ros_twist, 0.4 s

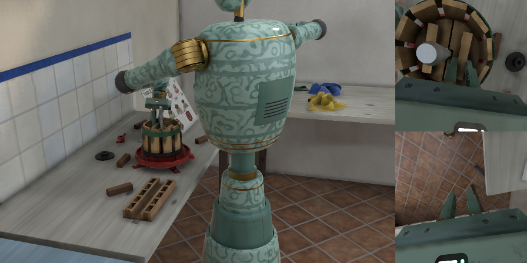R 343 -404 329, 0 -1 -100, 82 57 0, 23. L 399 160 169, -22 31 -93, 81 58 0, 17. Base. Camera -1166 1125 821, 74 -57 -35, -61 -79 -2

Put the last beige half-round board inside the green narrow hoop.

right_twist: {linear: {x: 0.000, y: 0.000, z: 0.000}, angular: {x: 0.00, y: 0.00, z: 0.00}}
right_gripper: {position: 0.023}
left_twist: {linear: {x: 0.001, y: -0.001, z: -0.009}, angular: {x: 0.00, y: 0.00, z: 0.00}}
left_gripper: {position: 0.000}
cmd_vel: {linear: {x: 0.000, y: 0.000}, angular: {z: 0.000}}
